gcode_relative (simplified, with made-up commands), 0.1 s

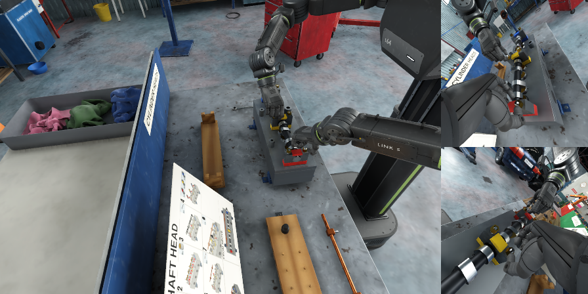R 499 5 186, 0 1 -100, -24 97 1, 11, tips 14 23 91, 14 56 91, 5 36 62, -8 34 55, -17 33 50. L 449 179 186, 0 0 -100, -46 89 0, 10, tips 14 -23 90, 15 -55 91, 5 -37 62, -8 -34 55, -18 -33 50. Base. Camera 710 674 773, 0 -68 -73, -99 9 -9

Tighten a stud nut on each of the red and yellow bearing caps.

T1 G91 G1 X0.0 Y-0.5 Z-2.3 A0.0 B0.0 C-2.0 S10.8
T2 G91 G1 X-0.4 Y-0.2 Z-2.3 A0.0 B0.0 C-2.0 S10.2
